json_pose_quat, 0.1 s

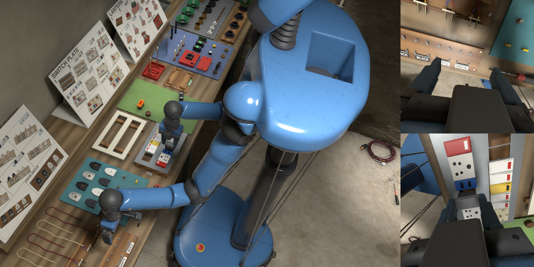R 349 -8 97, 0 0 -100, 100 -7 0, 43. L 405 456 127, 0 0 -100, 0 -100 0, 94. Base. Camera 84 985 1508, 9 -61 -79, -95 -28 11
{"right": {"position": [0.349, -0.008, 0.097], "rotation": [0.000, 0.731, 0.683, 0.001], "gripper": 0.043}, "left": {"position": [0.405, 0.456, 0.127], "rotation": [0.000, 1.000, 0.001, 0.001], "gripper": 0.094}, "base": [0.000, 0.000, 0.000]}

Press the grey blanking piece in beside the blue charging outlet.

{"right": {"position": [0.350, -0.008, 0.093], "gripper": 0.034}}
